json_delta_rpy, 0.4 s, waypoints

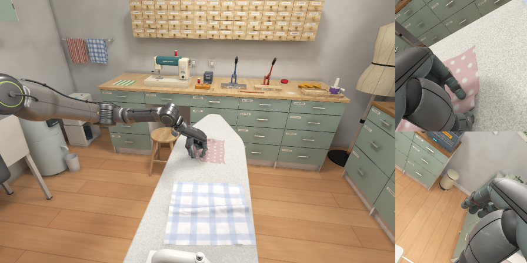R 708 44 1568, 0 0 -100, 100 0 0, 114, tips 18 -13 147, 25 124 148, 5 125 149, -15 125 145, -33 123 122. L 581 624 897, 2 1 -100, -96 -29 -2, 11, tips 18 -35 148, 18 -76 149, 8 -52 88, -12 -48 78, -26 -47 71. Camera 686 -170 1469, -11 87 -48, 99 14 1

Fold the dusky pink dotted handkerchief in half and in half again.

{"right": {"position": {"x": 0.6, "y": 0.0, "z": -0.6}, "rotation": {"roll": 0.1, "pitch": 0.0, "yaw": 0.0}}, "left": {"position": {"x": 1.6, "y": 1.2, "z": -3.7}, "grip": 0.07, "thumb": {"thumb_x": 0.0, "thumb_y": -2.4, "thumb_z": 0.5}, "index": {"index_x": 0.0, "index_y": 3.5, "index_z": 0.0}, "middle": {"middle_x": -0.1, "middle_y": 0.2, "middle_z": -0.2}, "ring": {"ring_x": -0.1, "ring_y": 0.0, "ring_z": 0.2}, "little": {"little_x": 0.7, "little_y": 0.0, "little_z": 0.2}}}
